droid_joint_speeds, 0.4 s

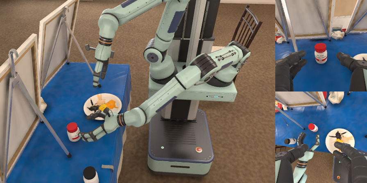R joints 105 -41 44 128 18 57 88, 351 -499 283, 26 -24 -94, -96 -2 -26, 80, tips 0 -52 177, 15 51 178, -15 51 178. L joints -40 82 11 66 86 31 -55, 492 -548 92, -1 -94 -35, -100 1 0, 95, tips 0 60 177, 15 -58 178, -15 -58 178. Torso joints 418. Camera 1223 -240 969, -75 -6 -65, -7 100 0

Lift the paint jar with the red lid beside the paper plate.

[0.01, 0.01, 0.01, 0.00, 0.01, 0.00, 0.01, 0.47, 0.000, 0.000, 0.000, 0.000, 0.000, 0.000, 0.000, 0.000, 0.000, -0.03, 0.06, -0.02, -0.10, -0.04, 0.00, 0.07, 0.37, 0.000, 0.000, 0.000, 0.000, 0.000, 0.000, 0.000, 0.000, 0.000, 0.000]
